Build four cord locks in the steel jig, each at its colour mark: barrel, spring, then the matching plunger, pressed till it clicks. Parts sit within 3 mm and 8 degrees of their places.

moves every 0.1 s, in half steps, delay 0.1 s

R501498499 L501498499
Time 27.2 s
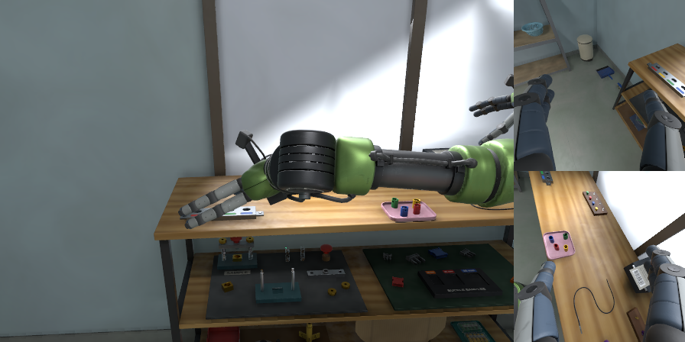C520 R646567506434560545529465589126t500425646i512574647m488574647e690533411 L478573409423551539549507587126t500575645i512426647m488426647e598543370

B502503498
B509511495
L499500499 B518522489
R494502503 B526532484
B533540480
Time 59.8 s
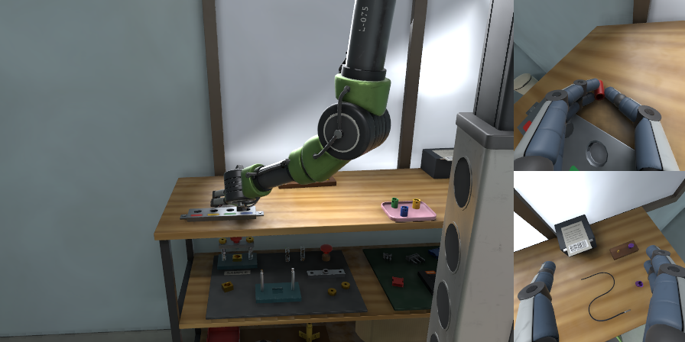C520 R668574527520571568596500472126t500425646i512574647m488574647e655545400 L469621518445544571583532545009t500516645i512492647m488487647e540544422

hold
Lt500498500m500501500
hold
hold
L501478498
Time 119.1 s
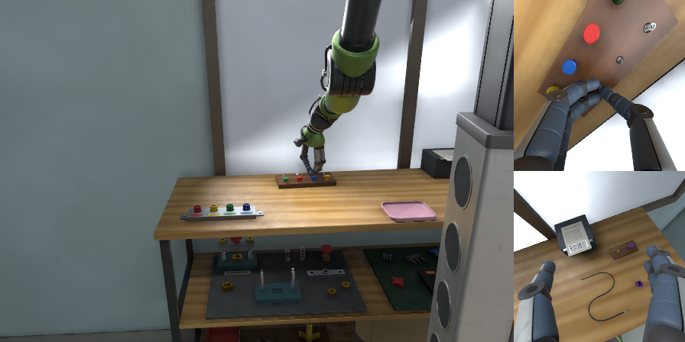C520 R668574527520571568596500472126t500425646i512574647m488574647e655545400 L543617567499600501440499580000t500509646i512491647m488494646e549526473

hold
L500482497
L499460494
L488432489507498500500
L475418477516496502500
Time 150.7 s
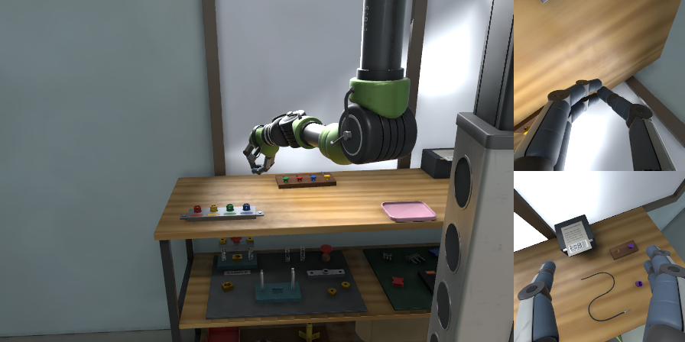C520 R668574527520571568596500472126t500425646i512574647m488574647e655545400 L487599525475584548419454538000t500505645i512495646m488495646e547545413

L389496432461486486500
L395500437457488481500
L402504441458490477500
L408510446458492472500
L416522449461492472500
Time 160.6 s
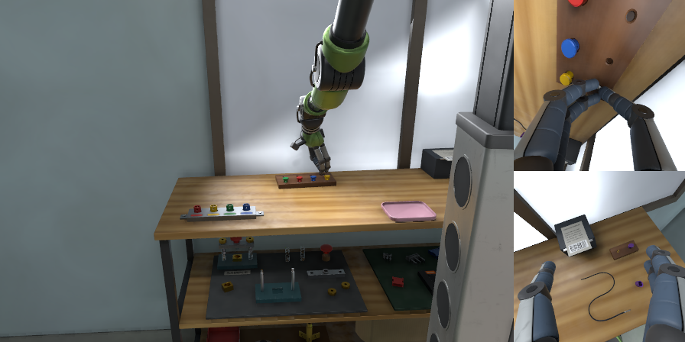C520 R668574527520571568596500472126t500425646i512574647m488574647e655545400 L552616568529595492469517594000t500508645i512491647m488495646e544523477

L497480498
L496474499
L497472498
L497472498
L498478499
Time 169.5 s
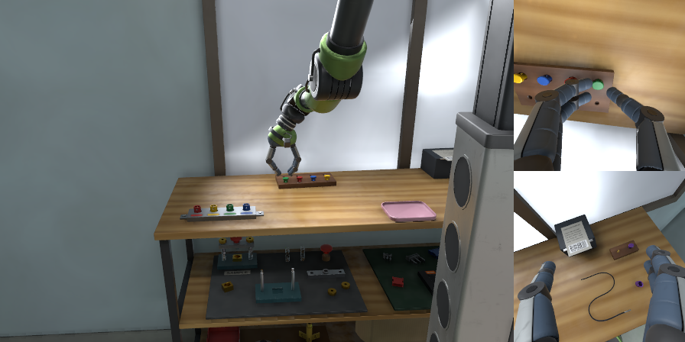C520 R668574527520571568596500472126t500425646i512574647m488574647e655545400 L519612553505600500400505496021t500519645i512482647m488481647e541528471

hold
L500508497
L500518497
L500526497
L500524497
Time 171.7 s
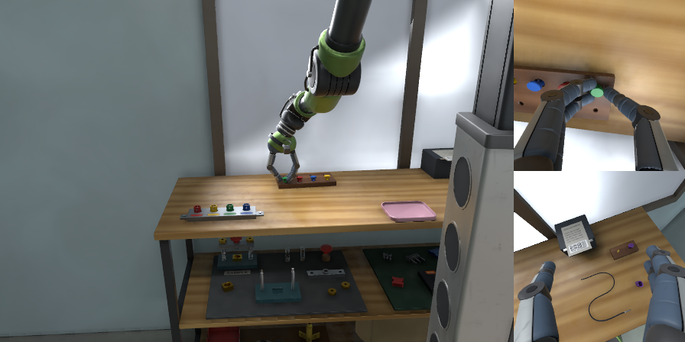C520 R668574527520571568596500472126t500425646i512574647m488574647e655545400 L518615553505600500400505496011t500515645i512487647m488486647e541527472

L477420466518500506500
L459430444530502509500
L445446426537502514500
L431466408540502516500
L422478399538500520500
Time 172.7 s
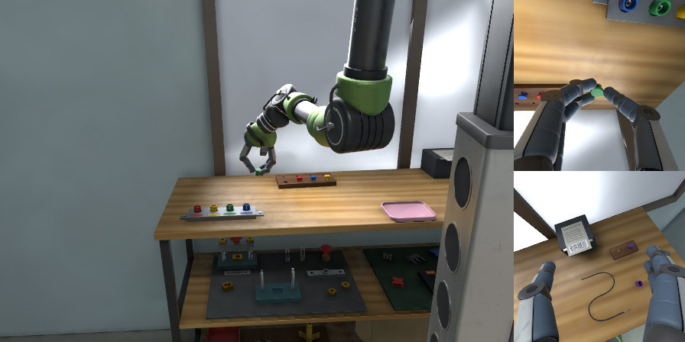C520 R668574527520571568596500472126t500425646i512574647m488574647e655545400 L491600521489595528401489498011t500515645i512487647m488486647e543544424

L418514412462502488500
L429524424461500482500
L441536435466500483500
L461544455475502487500
L479542475
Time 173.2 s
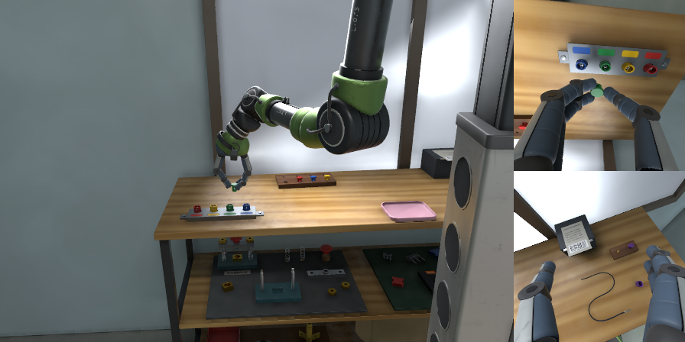C520 R668574527520571568596500472126t500425646i512574647m488574647e655545400 L477605506499600504400499501011t500515645i512487647m488486647e539544429

L493530490495500496500
hold
hold
hold
hold
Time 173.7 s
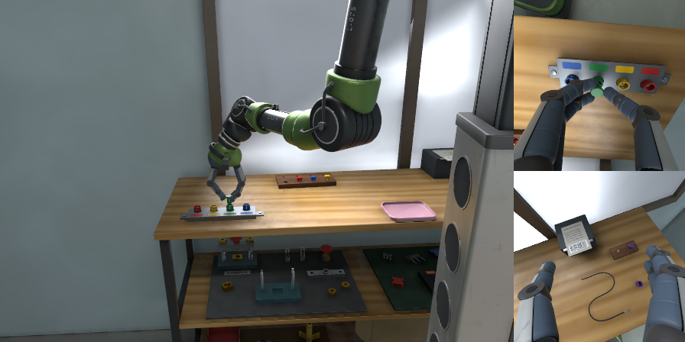C520 R668574527520571568596500472126t500425646i512574647m488574647e655545400 L475610504501600501400501501011t500515645i512487647m488486647e538544430

L502500497499502502500
L502506497500504503500
L504510498500506503500
L503512500
L501512498
L501512498
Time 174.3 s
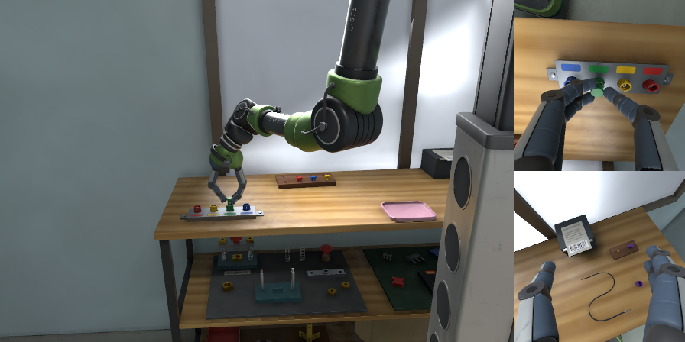C520 R668574527520571568596500472126t500425646i512574647m488574647e655545400 L476612503500600500400500504011t500515645i512487647m488486647e538544430

L500512497
L501510498
L501506498
L501502498
hold
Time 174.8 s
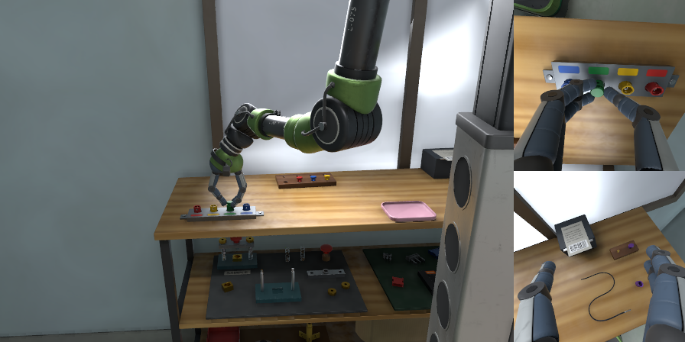C520 R668574527520571568596500472126t500425646i512574647m488574647e655545400 L476614504500600501400500504011t500515645i512487647m488486647e538544430

hold
Lt500499500m500501500
Lt500499500i500501500m500501500
Lt500501500i500499500m500499500
Lt500503500i500497500m500497500
Li500497500
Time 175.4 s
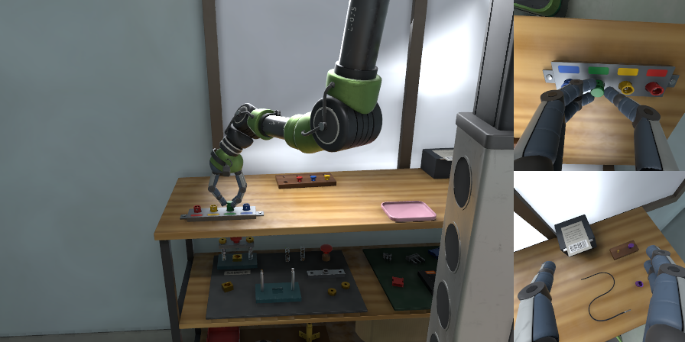C520 R668574527520571568596500472126t500425646i512574647m488574647e655545400 L476614504500600501400500504014t500517646i512486647m488485647e538544430

hold
Li500497500
Li500498500
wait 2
L503484500
L508472499
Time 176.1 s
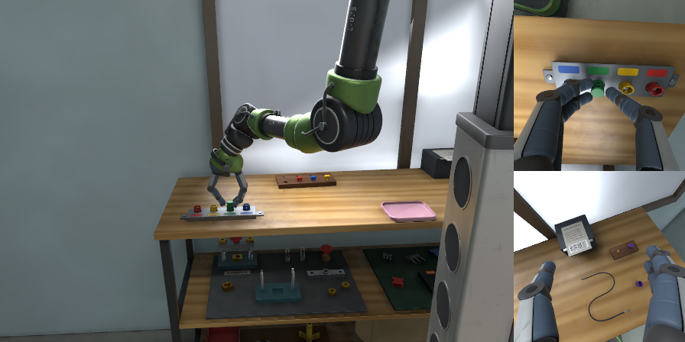C520 R668574527520571568596500472126t500425646i512574647m488574647e655545400 L476614504500600501400500504018t500518646i512483647m488483647e538544430

L521470498
L535482496
L532500496
L522516496
L510524497
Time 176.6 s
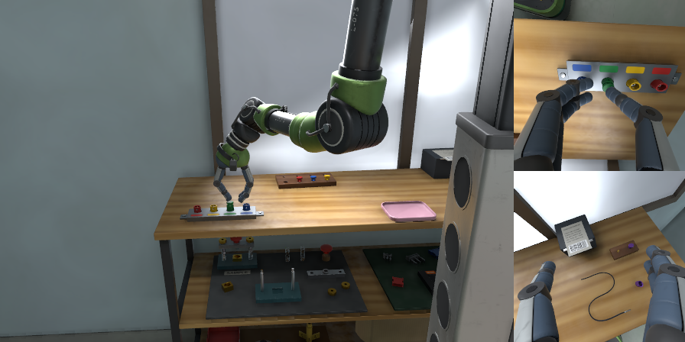C520 R668574527520571568596500472126t500425646i512574647m488574647e655545400 L481611503500600501400500504018t500518646i512483647m488483647e540544427

L504526498
L502532497
L504534498t500501501
L505534496t500502502
Lt500504503
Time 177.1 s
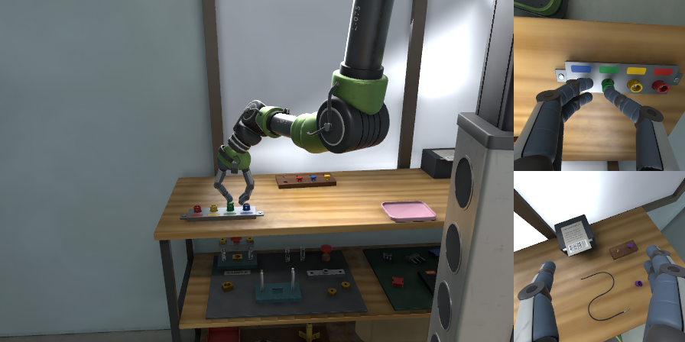C520 R669574526520570568596500472126t500425646i512574647m488574647e655545400 L480612503497600501400497503015t500515643i512483647m488483647e540544428

L508524496
L507514497
L505504496t500505504
L504496498
L501488498
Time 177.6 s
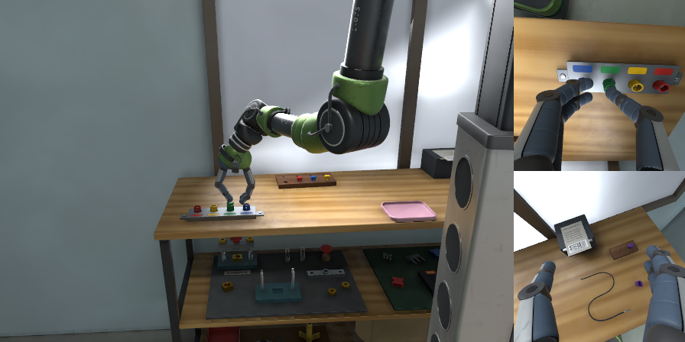C520 R668575527520571568596500472126t500425646i512574647m488574647e655545400 L481611503499600501400499503019t500519647i512483647m488483647e540544427

L501482498
L500484497
Lt500499499
Lt500498498
Lt500498498
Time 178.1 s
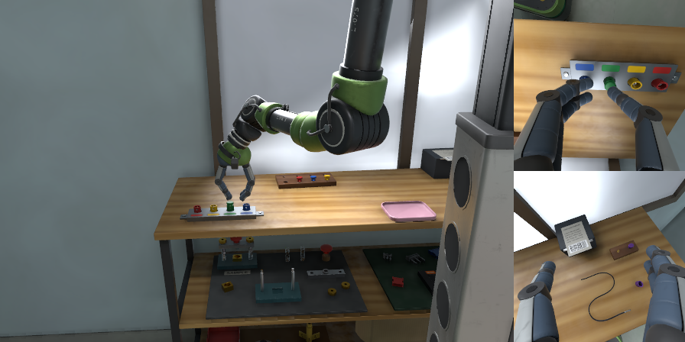C520 R668574527520571568596500472126t500425646i512574647m488574647e655545400 L481609503500600501400500504019t500519646i512483647m488483647e540544427

hold
hold
L505480504502500501500
L513464509506500505500
L528454525517498510500
L547458541527498514500
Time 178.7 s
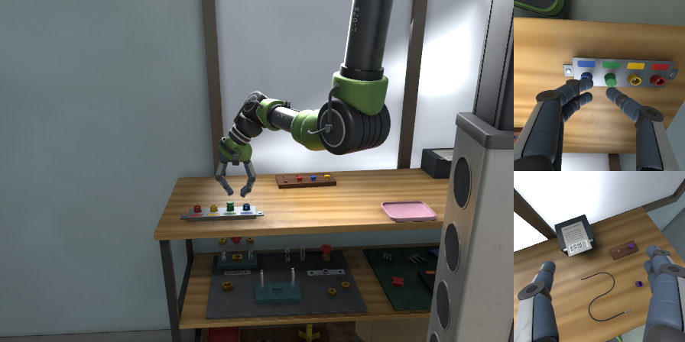C520 R668574527520571568596500472126t500425646i512574647m488574647e655545400 L484604506496600506400496503019t500518645i512483647m488483647e541544426

L565468557536498516500
L577476571541498515500
L588486580540498509500
L592492588535498503500
L594496592524498495500
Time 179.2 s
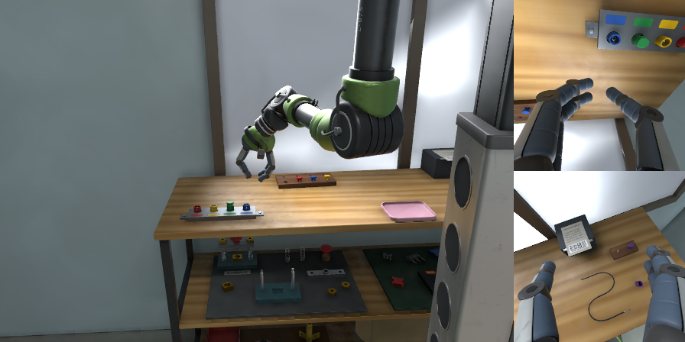C520 R668574527520571568596500472126t500425646i512574647m488574647e655545400 L501600523488594532401488499019t500518645i512483647m488483647e545545421

L593498597508498489500
L593500597493498483500
L590504597478500479500
L585510591467498481500
L578516583461498482500
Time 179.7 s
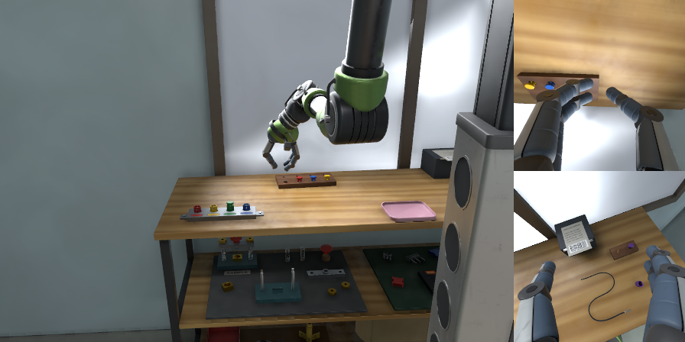C520 R668574527520571568596500472126t500425646i512574647m488574647e655545400 L518601542498597525400498498019t500518645i512483647m488483647e544541442

L569528572459498485500
L557540561464498489500
L538544540473500493500
L522544518485500497500
L508530503
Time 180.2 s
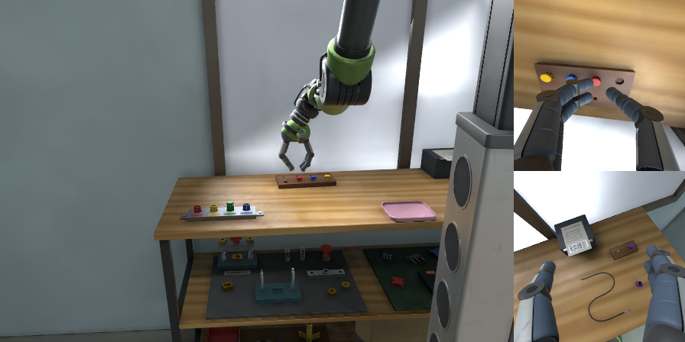C520 R668575527520571568596500472126t500425646i512574647m488574647e655545400 L530610553505600500400505496019t500518645i512483647m488483647e545529470

hold
hold
hold
hold
hold
L501510498t500501500i500499500m500498500
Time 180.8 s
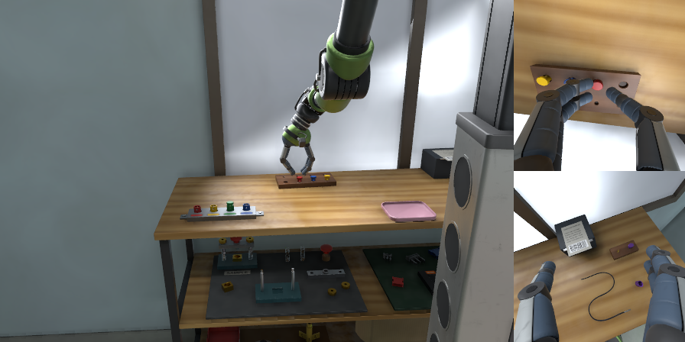C520 R668574527520571568596500472126t500425646i512574647m488574647e655545400 L530611553505600500400505496019t500518645i512483647m488483647e545528471

L502520497
L502526497
L501524496
L500516497
hold
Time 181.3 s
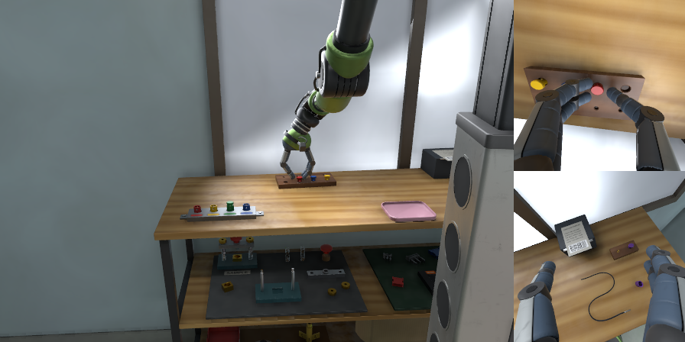C520 R668574527520571568596500472126t500425646i512574647m488574647e655545400 L530616553505600500400505496021t500519645i512482647m488481647e545526473

hold
hold
hold
Lt500495500i500506500m500506500
hold
Lt500495500i500506500
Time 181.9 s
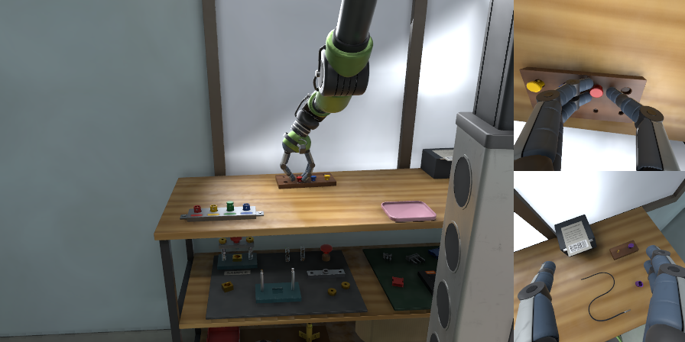C520 R668574527520571568596500472126t500425646i512574647m488574647e655545400 L530617553505600500400505496013t500516646i512486647m488486647e545526474

Lt500495500i500506500m500506500
Lt500499499i500502499m500502499
Lt500498499i500502499m500502499
hold
hold
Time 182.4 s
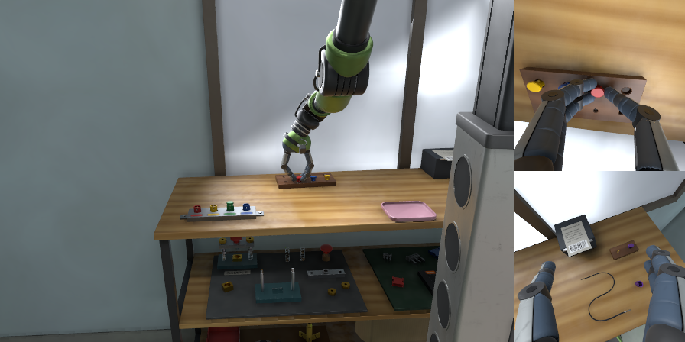C520 R668574527520571568596500472126t500425646i512574647m488574647e655545400 L530617553505600500400505496011t500515646i512488647m488487647e545526474

L501478498
L500456497
L488432489507500500500
L472418480516500502500
L451426462528500505500
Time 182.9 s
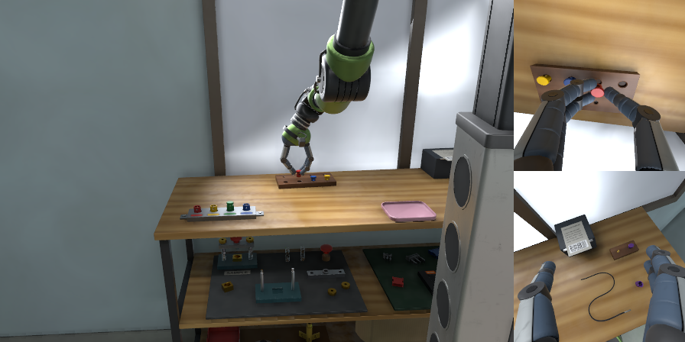C520 R668575527520571568596500472126t500425646i512574647m488574647e655545400 L528608552505600504400505497011t500515646i512488647m488487647e545531466

L433442449537500510500
L421464438541502515500
L414476435542502518500
L407486431539500521500
L401494426537500524500
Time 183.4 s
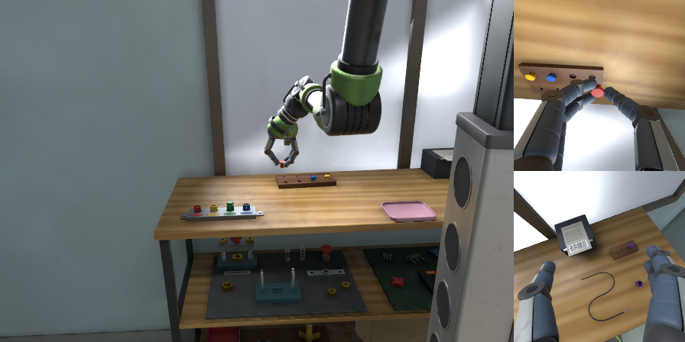C520 R668574526520571568596500472126t500425646i512574647m488574647e655545400 L512599541496595531400496498011t500515646i512488647m488487647e543542439

L395498424528498525500
L391500422517498524500
L390498423505498521500
L389498425493498517500
L388498427481498509500
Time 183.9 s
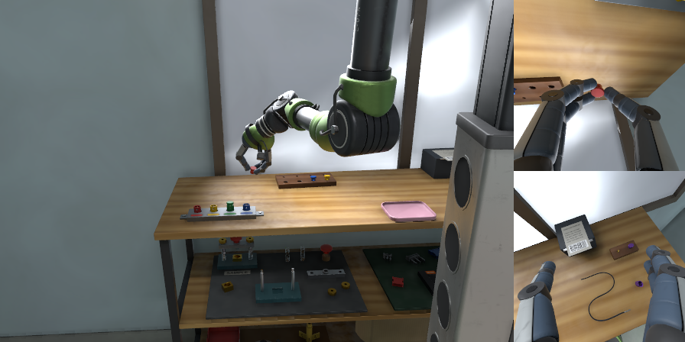C520 R668574527520571568596500472126t500425646i512574647m488574647e655545400 L488599526481589541402481496011t500515646i512488647m488487647e544545422

L388498429472498502500
L391500432465498494500
L396502435461500486500
L403508440460500481500
L411514446462502478500
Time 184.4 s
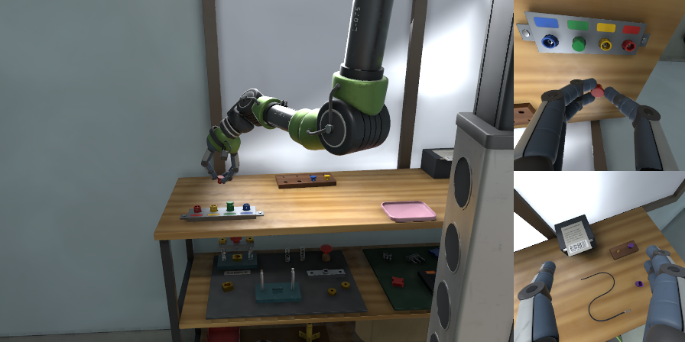C520 R668574527520571568596500472126t500425646i512574647m488574647e655545400 L464600510487598516401487500011t500515646i512488647m488487647e538544429

L422526451465502477500
L433538456469502478500
L455544470480500483500
L476544482490500490500
L493530493
